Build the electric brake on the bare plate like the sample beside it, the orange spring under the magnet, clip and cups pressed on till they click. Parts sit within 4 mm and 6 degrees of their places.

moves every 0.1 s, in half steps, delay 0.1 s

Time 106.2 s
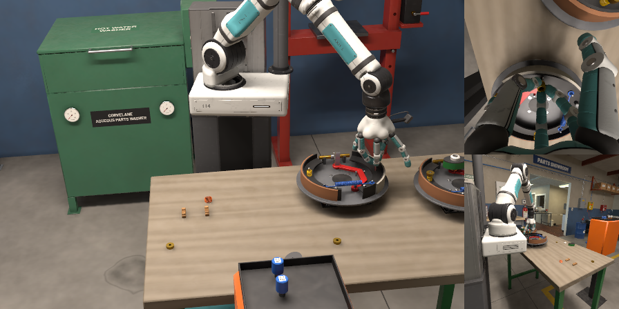C529 R603719646503600500436502423010t500487647i589471645m507510647r492510646l409470644e537596697

R499498501500462503500
R499498501500470500500
R499500501500478500500
R499500501500488500500
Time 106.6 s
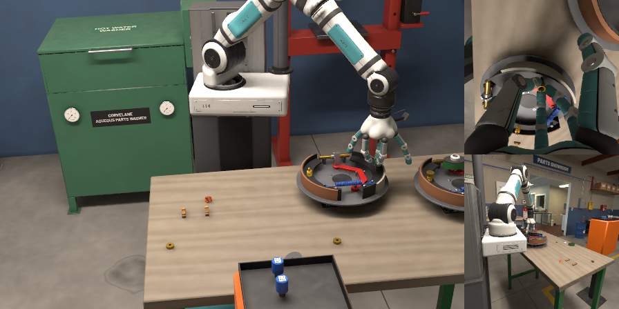C529 R603719646500600500458500409010t500487647i589471645m507510647r492510646l411471645e538596697

hold
R497496503500498500500
hold
hold
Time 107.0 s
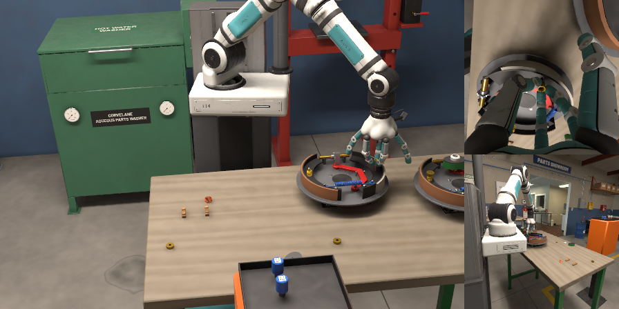C529 R603719646500600500462500407010t500487647i589471645m507510647r492510646l411471645e538596697

hold
R499502501
R497506500
R497512500
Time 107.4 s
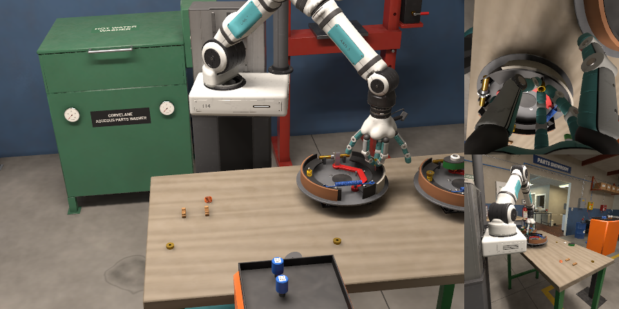C529 R603719646500600500462500407010t500487647i589471645m507510647r492510646l411471645e538597697

R497514500
R497512500
R499510501
R499508501
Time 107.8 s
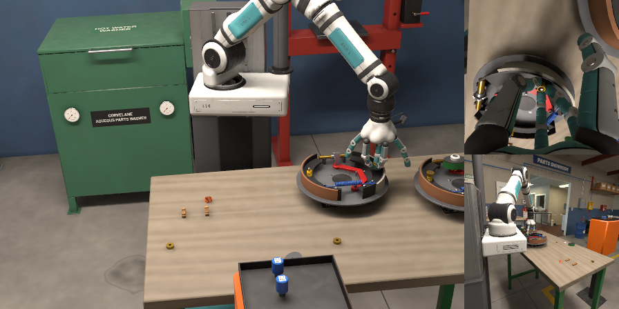C529 R603722646500600500462500407010t500486647i589471645m507510647r492510646l411471645e539598696

R499504501
Rm497492496
R497500503
hold
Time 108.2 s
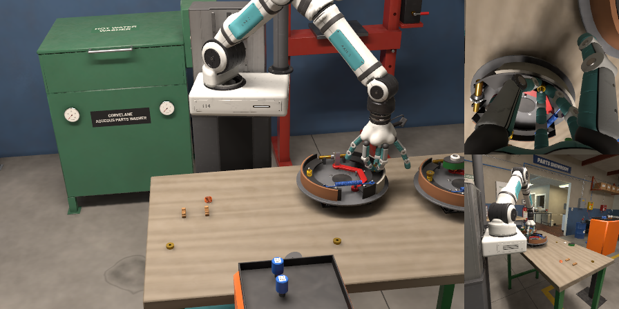C529 R603723646500600500462500407010t500486647i589471645m508510647r492510646l411471645e540598696

hold
Rt500508496m497495497r503496498
Rt500503499m499498499r501498499
Rt500499500m500501500r499500500
